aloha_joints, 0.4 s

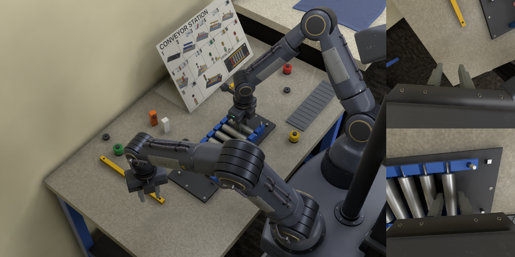R joints -2 48 11 102 -43 44 44, 463 -119 46, 0 0 -100, 2 -100 0, 32. L joints 15 17 -2 95 -21 64 -42, 434 376 216, 0 0 -100, -56 -83 0, 34. Torso joints 529. Base. Camera -188 850 1447, 43 -47 -77, -76 -65 -3
[0.253, 0.290, -0.039, 1.655, -0.362, 1.120, -0.732, 0.31, -0.032, 0.834, 0.200, 1.777, -0.756, 0.763, 0.771, 0.29, 0.529, 0.000, 0.000, 0.000]

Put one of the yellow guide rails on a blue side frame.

[0.253, 0.290, -0.038, 1.653, -0.362, 1.123, -0.732, 0.31, 0.093, 0.745, 0.300, 1.722, -0.734, 0.896, 0.470, 0.36, 0.528, 0.000, 0.000, 0.000]
